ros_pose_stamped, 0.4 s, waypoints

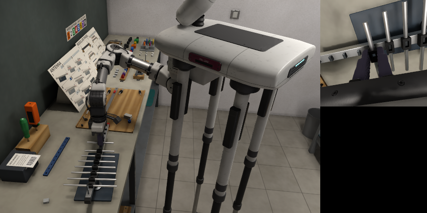R 333 421 126, 0 0 -100, -68 74 0, 15. Base. Camera -476 970 917, 55 -64 -53, -74 -67 4
pose: {position: {x: 0.3334, y: 0.4207, z: 0.1260}, orientation: {x: 0.363, y: -0.932, z: -0.002, w: 0.001}}
gripper: {position: 0.0149}
base: {forward: 0.0000, left: 0.0000, turn_left: 0.000}

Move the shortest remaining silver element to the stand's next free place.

pose: {position: {x: 0.3337, y: 0.4210, z: 0.1197}, orientation: {x: 0.364, y: -0.932, z: -0.003, w: 0.001}}
gripper: {position: 0.0000}
